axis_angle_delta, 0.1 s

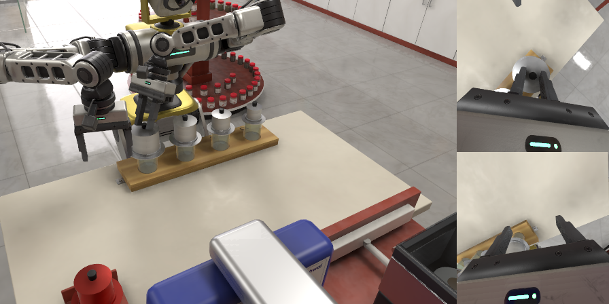R 389 -311 182, 0 0 -100, -26 -97 0, 90. L 292 -184 175, 23 -39 -89, -86 -50 0, 28. Base. Camera 1175 -475 737, -69 44 -58, 51 86 4

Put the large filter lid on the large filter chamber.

left position: 0.0 0.0 0.5; rotation: 1.00 0.02 0.06 0.1; gripper: 2.8
base: 0.0 0.0 0.0
